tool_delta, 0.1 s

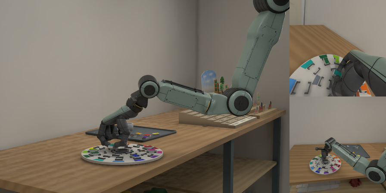R -119 333 1495, -6 99 -12, -90 0 44, 5, tips 22 39 128, 24 72 131, 8 55 76, -13 52 68. Base. Camera 364, 0 10 100, 100 0 0

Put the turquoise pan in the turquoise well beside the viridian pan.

R545492508499500509495t500505498i501494498m500499500r500499500 B500500500
